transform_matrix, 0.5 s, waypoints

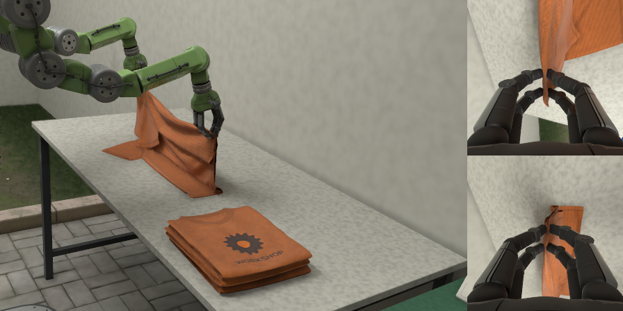R 665 -178 219, 29 0 -96, -96 -1 -29, 0, tips 18 -4 147, 18 13 147, -18 8 148, -18 -8 148. L 660 406 227, 29 0 -96, -96 -1 -29, 0, tips 19 7 147, 18 -9 147, -18 -8 147, -18 9 147. Base. Camera -218 -1695 775, 51 79 -34, 85 -51 8
right matrix: 0.007 -0.957 0.292 0.665 -1.000 -0.006 0.002 -0.178 0.000 -0.292 -0.957 0.219; gripper: 0.000; thumb: 0.018 -0.004 0.147; index: 0.018 0.013 0.147; middle: -0.018 0.008 0.148; ring: -0.018 -0.008 0.148
left matrix: 0.008 -0.956 0.293 0.660 -1.000 -0.009 -0.003 0.406 0.006 -0.293 -0.956 0.227; gripper: 0.000; thumb: 0.019 0.007 0.147; index: 0.018 -0.009 0.147; middle: -0.018 -0.008 0.147; ring: -0.018 0.009 0.147
base: 0.000 0.000 0.000

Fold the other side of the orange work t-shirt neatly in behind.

right matrix: 0.004 -0.952 0.306 0.666 -1.000 -0.002 0.004 -0.176 -0.003 -0.306 -0.952 0.233; thumb: 0.018 0.024 0.130; index: 0.018 -0.026 0.123; middle: -0.018 -0.032 0.120; ring: -0.018 0.030 0.122
left matrix: -0.001 -0.950 0.313 0.671 -1.000 0.000 -0.003 0.407 0.003 -0.313 -0.950 0.238; thumb: 0.018 -0.020 0.131; index: 0.018 0.029 0.122; middle: -0.018 0.028 0.122; ring: -0.018 -0.028 0.122
